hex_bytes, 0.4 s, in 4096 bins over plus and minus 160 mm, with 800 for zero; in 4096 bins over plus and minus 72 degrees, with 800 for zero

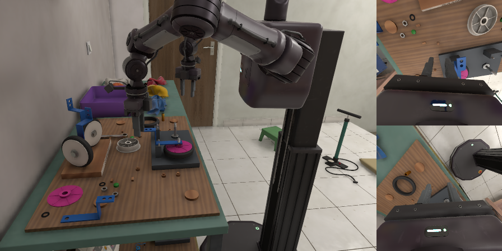R 5 347 1173, 0 100 0, 90 0 -45, 41. L -157 363 783, 1 100 0, 16 -1 99, 29. Base. Camera 531, 1 40 92, 100 -2 0

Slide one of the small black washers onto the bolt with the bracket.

800800800800800800A1AB844029FA8068078B5BC6800800800
